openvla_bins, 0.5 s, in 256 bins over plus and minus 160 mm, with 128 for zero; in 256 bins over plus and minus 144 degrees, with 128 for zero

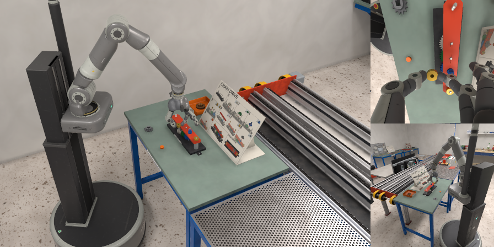R -37 0 2010, 0 80 60, 93 -22 30, 22, tips 0 -24 175, 30 94 176, 0 21 178, -30 95 176. Base. Camera 1352, 0 -80 -60

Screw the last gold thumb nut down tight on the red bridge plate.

124 99 150 128 87 98 12 128 128 128 128 128 128 128 128 128 128 128 128 128 128 128
